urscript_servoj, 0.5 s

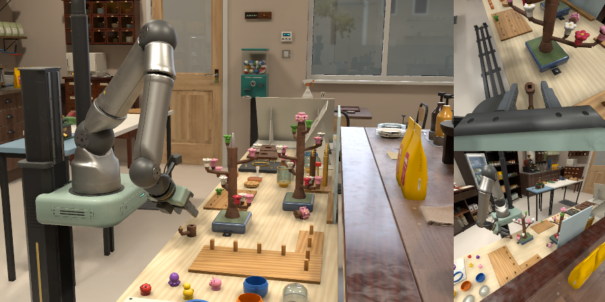R joints 15 36 -33 134 66 72 6, 349 -91 81, 25 72 -65, 94 -33 0, 44. Torso joints 491. Camera 740 -1422 526, -20 96 -19, 98 20 0
servoj([0.2663, 0.6360, -0.5761, 2.3441, 1.1533, 1.2618, 0.1008])
rq_move(153)
set_torso([0.491])

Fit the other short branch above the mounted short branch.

servoj([0.2796, 0.6893, -0.5541, 2.3420, 1.1942, 1.2663, 0.0491])
